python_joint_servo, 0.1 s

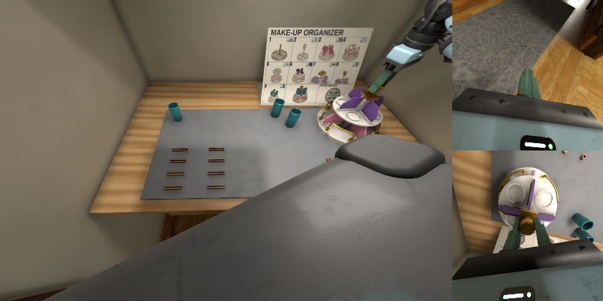R joints 83 90 -42 79 -92 102 165, 382 -675 994, 1 0 -100, -6 100 0, 28. L joints 30 19 -114 39 -85 45 -155, -161 267 388, -82 0 -57, 0 100 0, 0. Torso joints 397. Base. Head -25 56. Camera 182 -30 1289, 51 -24 -83, -42 -91 0
right.servo_j([1.440, 1.578, -0.736, 1.376, -1.609, 1.785, 2.879])
right.gripper.move(0.028)
left.servo_j([0.521, 0.324, -1.986, 0.680, -1.482, 0.784, -2.708])
left.gripper.move(0.000)
torso.move(0.397)
base.move(0.000, 0.000, 0.000)
head.move(-0.437, 0.977)

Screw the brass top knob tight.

right.servo_j([1.440, 1.579, -0.736, 1.373, -1.609, 1.784, 2.876])
right.gripper.move(0.043)
left.servo_j([0.521, 0.325, -1.986, 0.681, -1.482, 0.784, -2.706])
